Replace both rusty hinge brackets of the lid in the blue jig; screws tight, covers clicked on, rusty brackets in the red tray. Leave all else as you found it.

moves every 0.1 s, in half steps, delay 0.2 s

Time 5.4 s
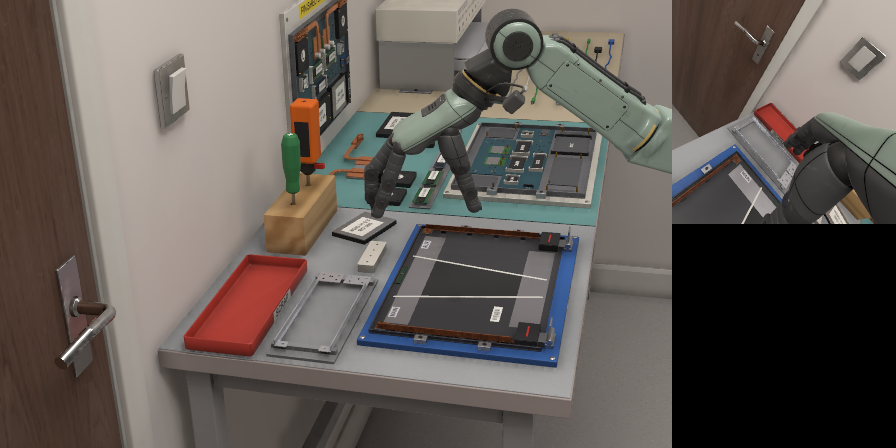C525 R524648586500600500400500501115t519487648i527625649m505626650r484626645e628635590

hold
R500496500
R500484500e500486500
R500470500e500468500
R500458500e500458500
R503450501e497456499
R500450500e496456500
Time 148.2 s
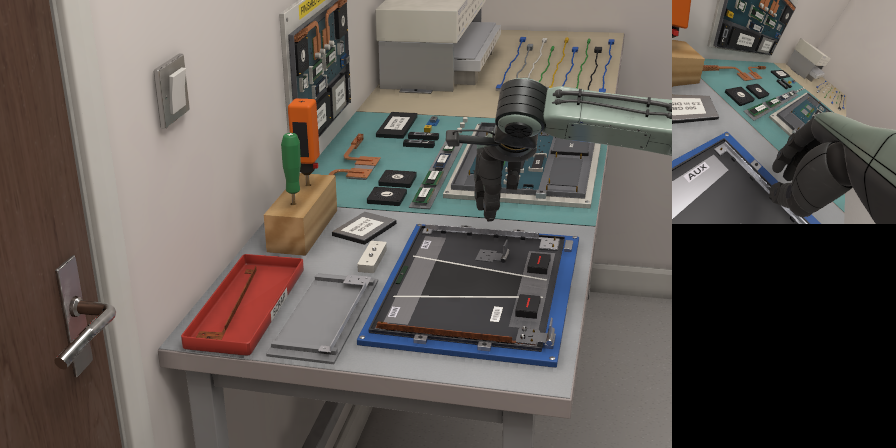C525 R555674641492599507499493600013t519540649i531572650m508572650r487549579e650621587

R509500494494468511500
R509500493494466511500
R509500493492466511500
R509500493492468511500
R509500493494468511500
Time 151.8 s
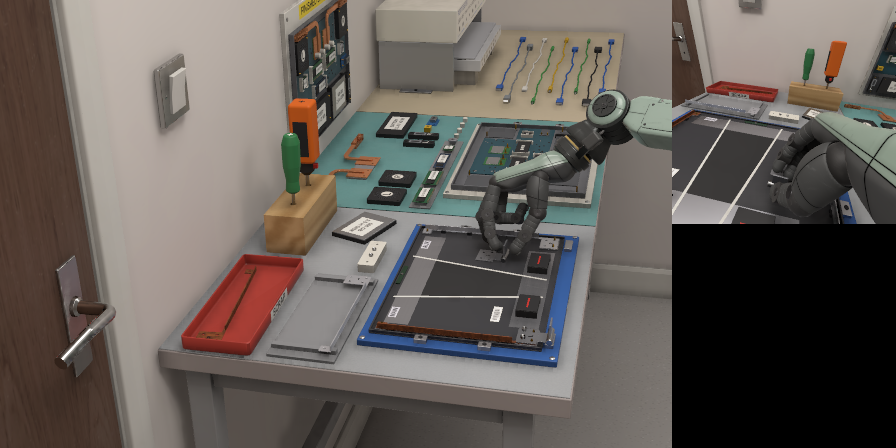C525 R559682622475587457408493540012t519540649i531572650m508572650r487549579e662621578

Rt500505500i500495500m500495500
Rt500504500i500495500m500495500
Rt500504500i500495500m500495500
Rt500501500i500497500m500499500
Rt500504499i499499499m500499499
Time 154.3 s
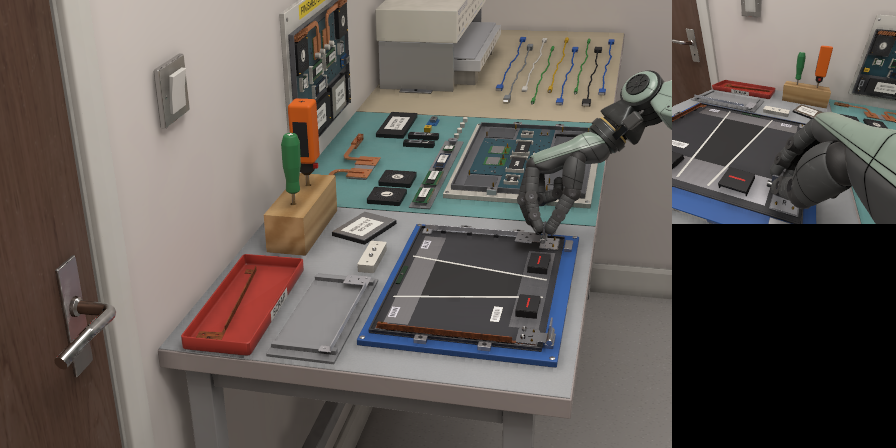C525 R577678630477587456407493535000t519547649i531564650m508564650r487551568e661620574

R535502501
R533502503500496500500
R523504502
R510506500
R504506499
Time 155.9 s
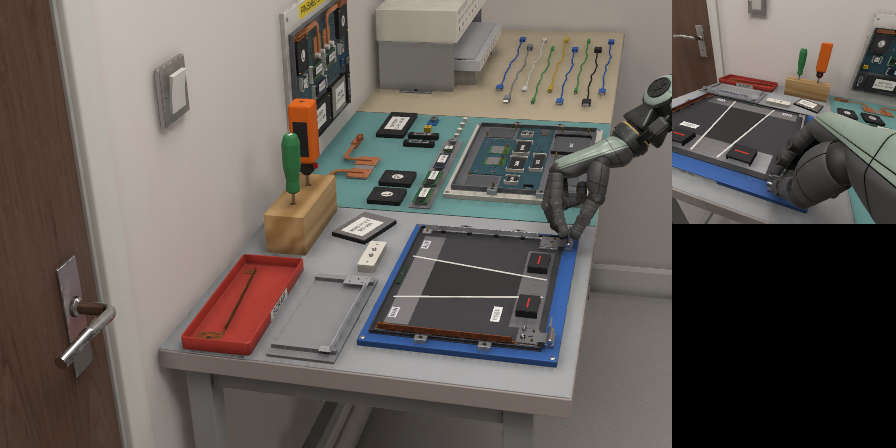C525 R586681630479588457406493532000t519547649i531564650m508564650r487551568e661620572

hold
Rt501506498i499497499m500497499r500501500
Rt500502500i500499500m500499500
Rt500499500i500501500m500501500r500499500
Rr500499500
Rt500499500i500501500m500501500
Rt500499500i500501500m500501500
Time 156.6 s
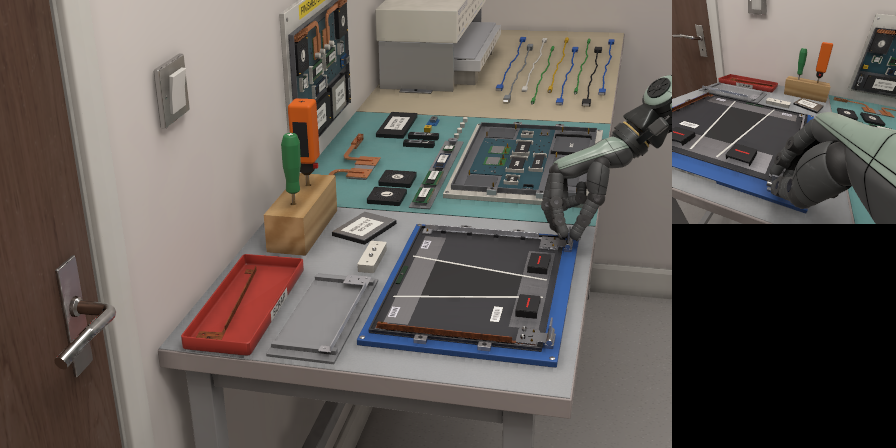C525 R586681630479588457406493532001t519545649i531565650m508565650r487550568e661620572

Rt500497500i500503500m500503500
Rt500494500i500506500m500507500r500499503
Rt500496500r500499506
Rr500498509
Rr500499507
Rr500499506
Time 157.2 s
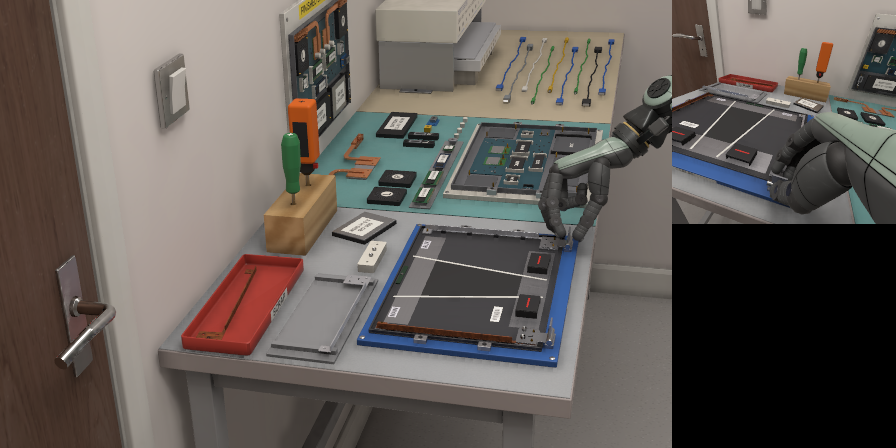C525 R586682630479588457406493532012t519540649i531571650m508572650r487549572e661620572

Rr500500503
Ri499500500r500500502
hold
hold
R500494500
R500486500
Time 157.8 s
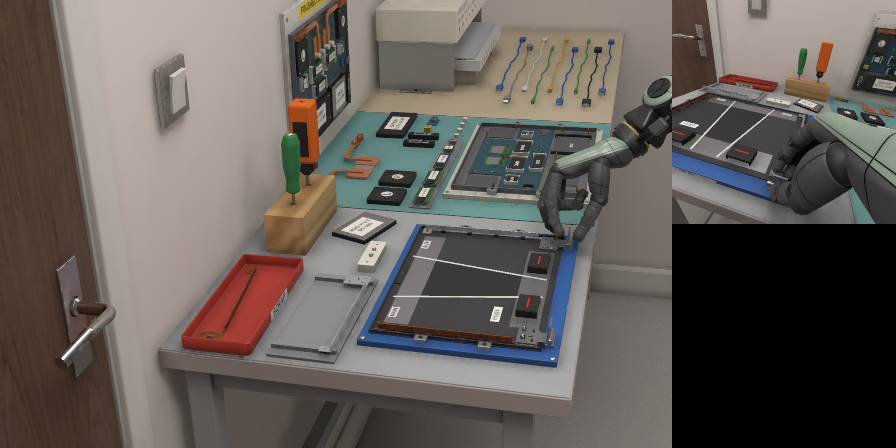C525 R586681630479588457406493532013t519540649i530572650m508573650r487548579e661620572

R500476500
R500470500
R500474500
R500484500
hold
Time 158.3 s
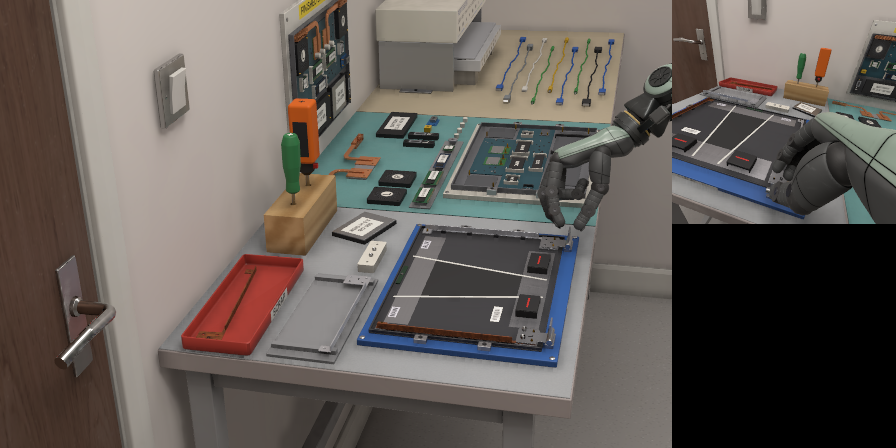C525 R586675630479588457406493532013t519540649i530572650m508573650r487548579e661620571

R500498500
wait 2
Ri500501500m500500499
Rt500494501i500508502m499496496
Rt500479503i498525504m498484482
Rt500461501i497541501m499478460
Rt500455498i493542497m501485450
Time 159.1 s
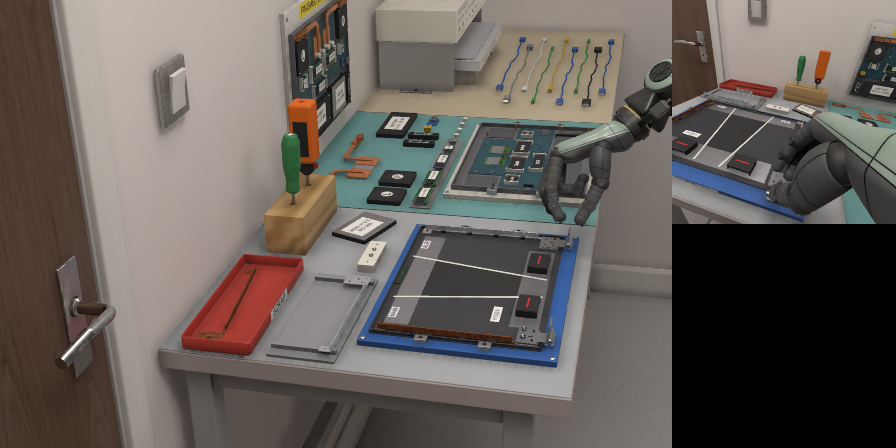C525 R586675630479588457406493532021t519533650i530582653m507566644r487548579e661620571

Rt500466496i493529495m501496460
Ri492513496m501502480
hold
Ri498501499
R498500498t500501500i499498500m500500499
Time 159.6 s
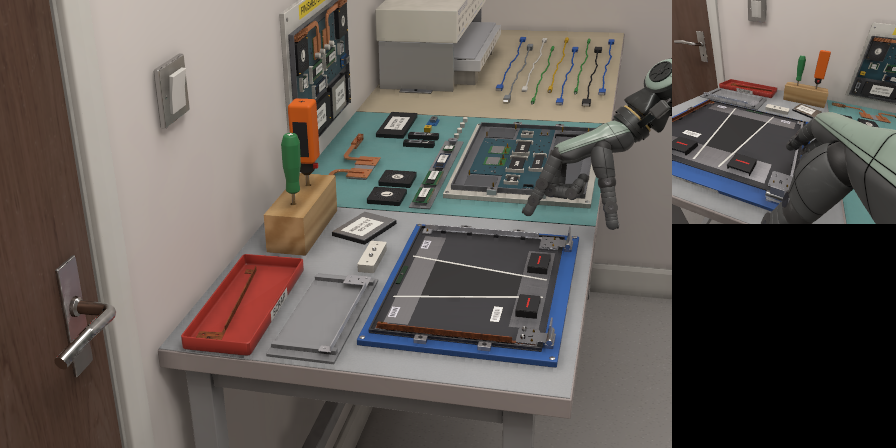C525 R586675630479588457406493532081t519487648i520623649m508552590r487548579e661620571

R493500497502502500500t500505501i500496501
R485500496504502497500t500508501i500495500
R475498496506504497500t500510501i500494499
R465498493507506495500t500510500i500495498
R452498489509508494500t500511500i500497498
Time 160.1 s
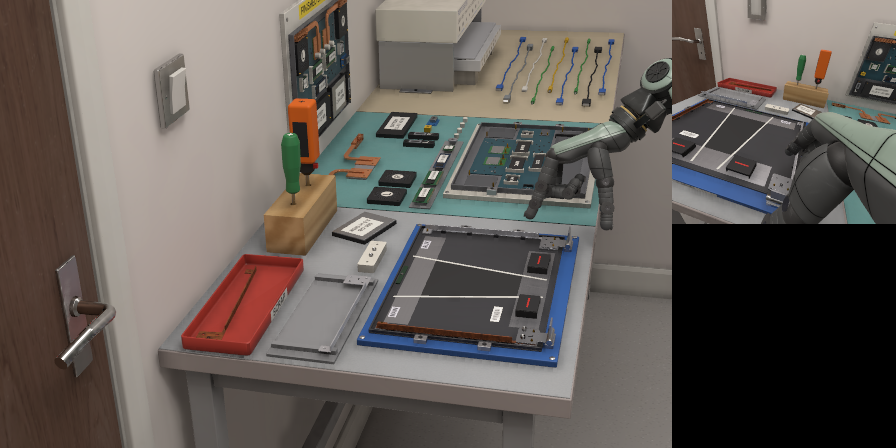C525 R583674630479589459406494534068t519495649i520612652m508552590r487548579e663620571

R441498487511510494500t500511500i500497499
R433500484511512492500t500510499i500494500
R428498483513514492500t500510493i500490496
R428498481515514492500t501511485i500489490
R432498478515514492500t502510482i501490485
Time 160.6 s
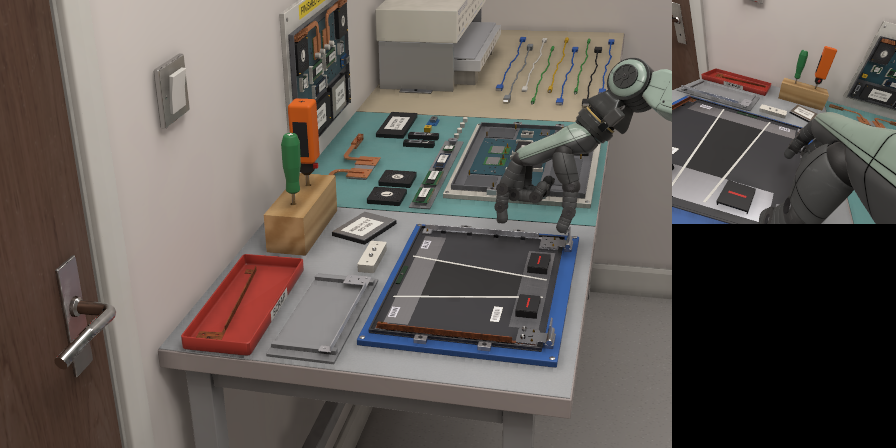C525 R567675627484594470409497542046t520512647i520603649m508552590r487548579e666620574

R435498474515514492500i502491485
R440498467517514491500t501506493i502491490
R445498462517514491500t501507498i502491496
R452498455517514491500t500510499i501490499
R460500450517516489500t500508500i501490500
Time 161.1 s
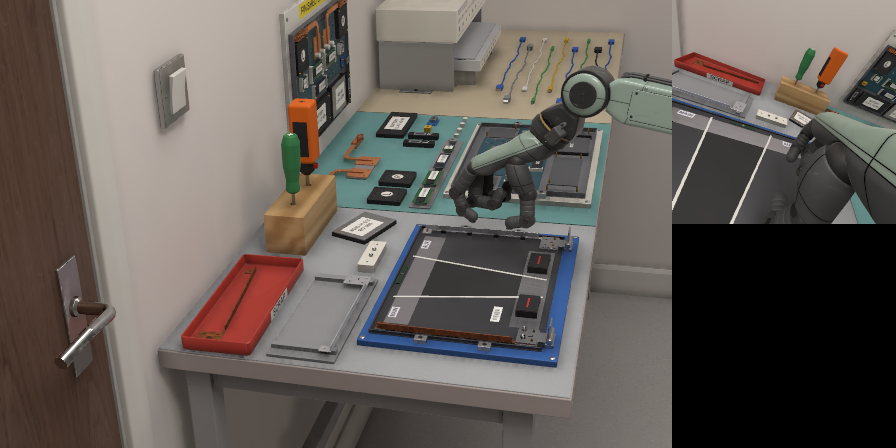C525 R550675619490599486415499553025t522525629i522586631m508552590r487548579e663621582

R467502444517516489500
R476502441517516489500t501505500i501495500
R487502433517516489500t501506500i501496500
R496502426517516489500t500498500i500498500
R508504422516516487500t500497500i500499500
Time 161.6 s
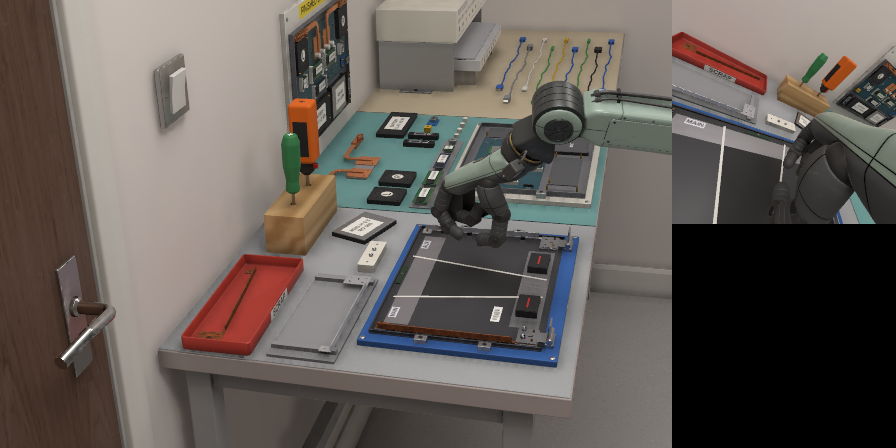C525 R543675604499600504424497565008t522536629i524575631m508552589r487548579e655621585

R513504419516514487500t500499500i500499500
R521506418514514488500t500504500
R524506419514514488500t500505500
R526506421514514488500t500500499
R526506421514514488500t500501499i500497499m500500499r500500499
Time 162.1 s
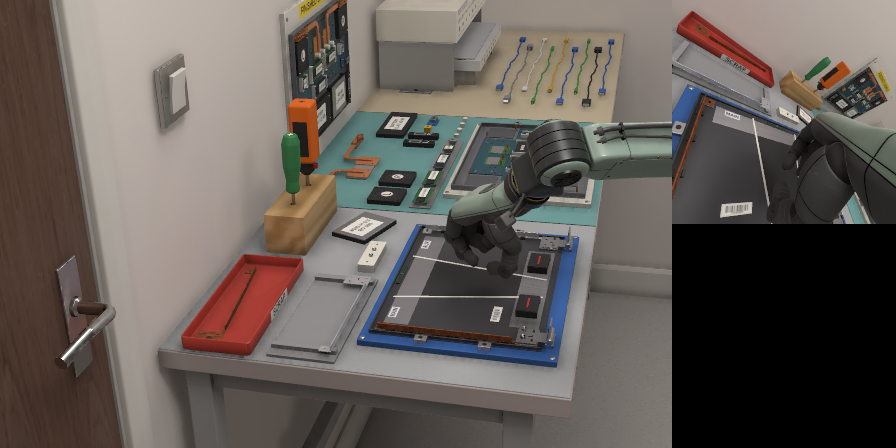C525 R547676583511598519434493575006t522537629i524573631m508552589r487548579e645621581

R526506423512514488500t500499500i500499500m500501500r500500501
R523506428510514488500t500501500
R521504438510512488500t500501499i500499499m500500499r500501500
R516504449509510491500t500501500i500501500m500500501r500501500
R512510462505506491500i500500499r500500499
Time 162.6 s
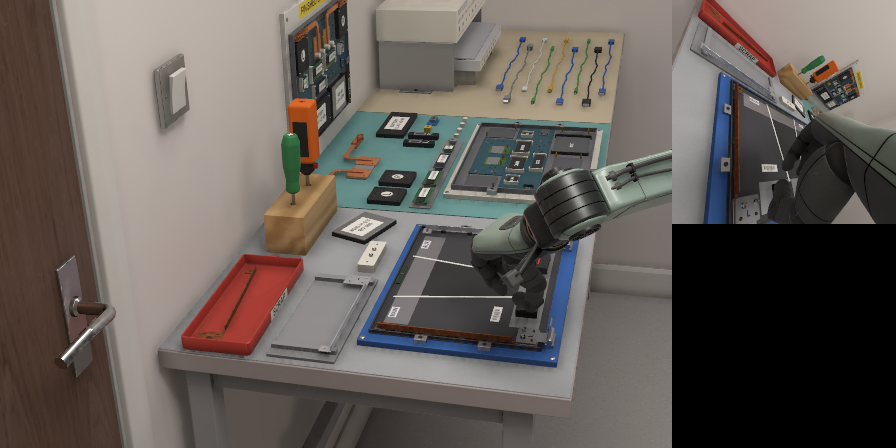C525 R554677563522593530443487581005t522538628i524572631m508553589r487548580e634618571

R508518476501504494500t500502500i500498500m500500499r500500499
R505524491t500504499i500496499m500499496r500500496
R502528498
R500526500t500500501i500502501m500500502r500499502
R500518500m500500503
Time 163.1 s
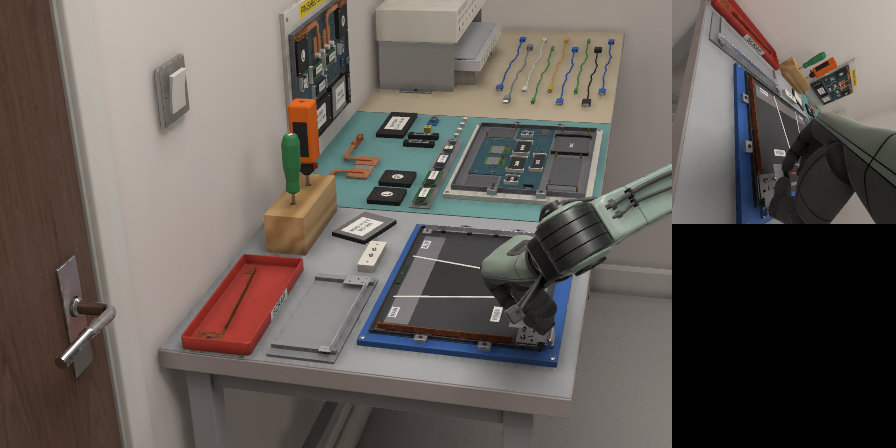C525 R557682557526591532445487583000t522541628i524569630m508552586r487549576e630616566

R500510500500500500500r500500503
Rm500501501
hold
hold
R498506500
R498512498
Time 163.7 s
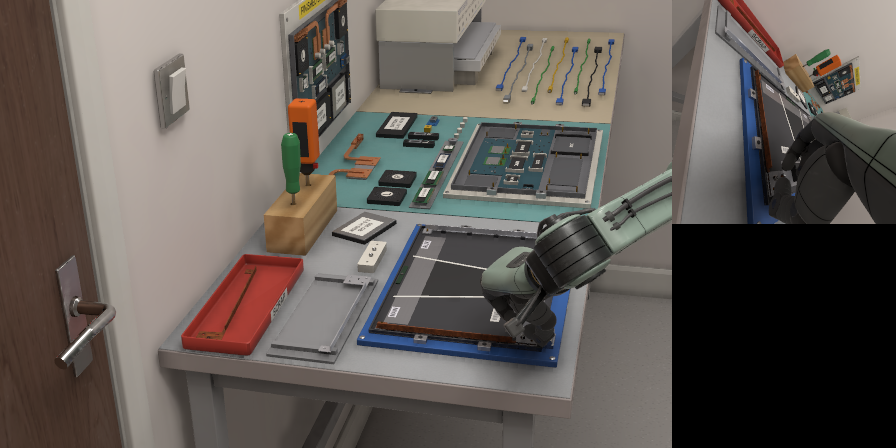C525 R557685557527591532445487583003t522540629i524572631m508553590r487549580e629616566

R500512498
R500510500
hold
hold
Rt500503500i500498500
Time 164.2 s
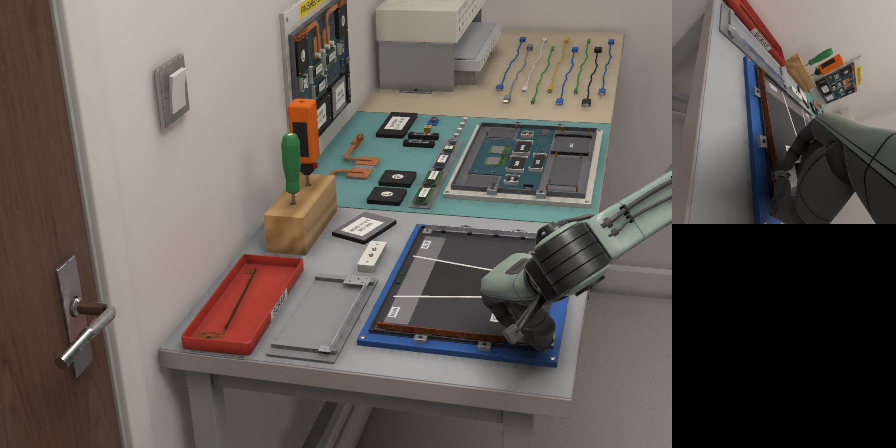C525 R556687557527591532445487583004t522540629i524572631m508553590r487549580e628615565

Rt500506500i500495500
Ri500495500
Rt500504500i501495500
Rt500503500i501495500
Rt500503500i501495500
Rt500500499i500499499
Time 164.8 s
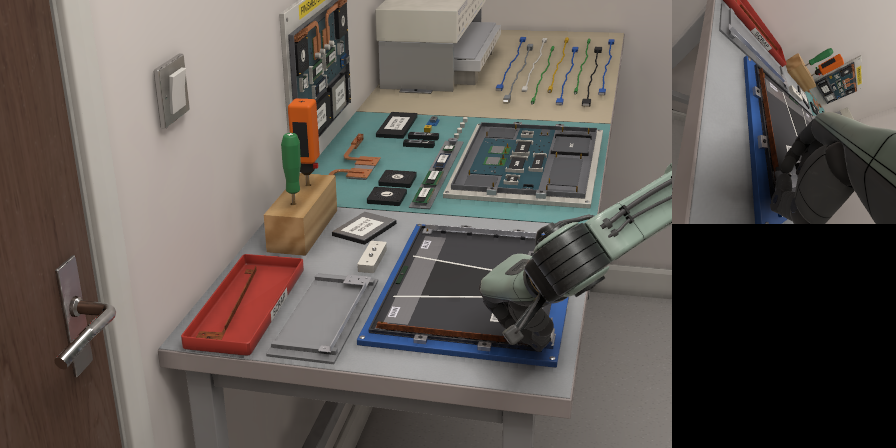C525 R556687557527591532445487583000t522546629i525567631m508553590r487549580e628615565

Rt500502498i500497498m500500498r500500498
Ri500497497m500499496r500500496
R500498500t501503498
R502492500m500500496r500500496
R502488500t501503499i501497499m500500496r500500497
